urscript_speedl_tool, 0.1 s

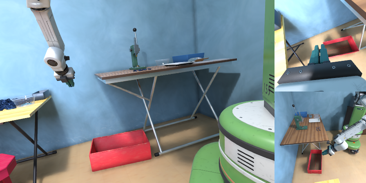R -413 84 934, -7 68 73, 100 0 10, 8. Camera 703, -2 19 98, 99 12 0

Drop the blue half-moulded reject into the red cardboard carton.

speedl(in_tool([-0.079, 0.000, 0.070, 0.00, 0.00, 0.00]), a=5)
rq_move(237)
